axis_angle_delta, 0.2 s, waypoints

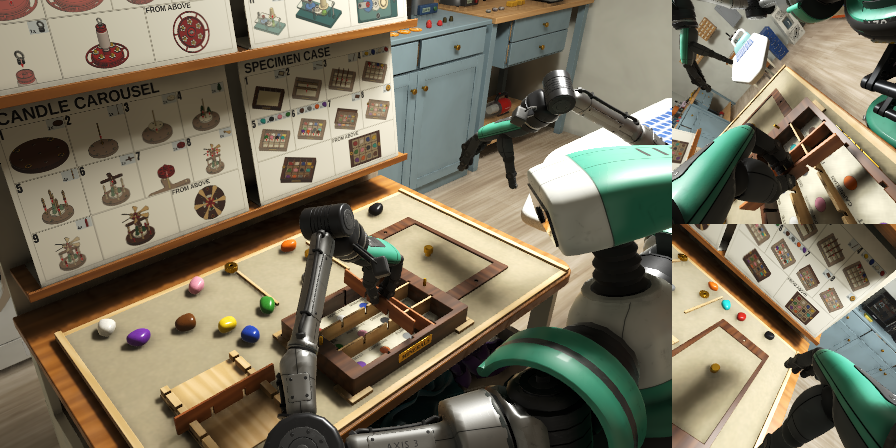R 497 -255 186, 2 1 -100, 100 1 2, 96, tips 15 -12 123, 21 106 124, 4 106 125, -13 107 122, -28 104 102. L 471 113 85, 10 -7 -99, 14 99 -5, 0, tips 15 -40 125, 23 -55 125, 7 -54 126, -11 -42 56, -22 -41 51. Base. Camera -51 763 709, 60 -62 -50, -72 -70 1

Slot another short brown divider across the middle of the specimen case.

right position: 0.0 0.0 0.0; thumb: 0.0 0.0 0.0; index: 0.0 0.0 0.0; middle: 0.0 0.0 0.0; ring: 0.0 0.0 0.0; little: 0.0 0.0 0.0
left position: 0.0 0.1 -0.5; rotation: 0.04 -1.00 0.03 0.5; gripper: 0.0; thumb: 0.0 -1.5 -0.6; index: 0.0 0.6 -0.2; middle: -0.1 0.9 -0.4; ring: 0.0 0.0 0.0; little: 0.0 -0.1 0.0
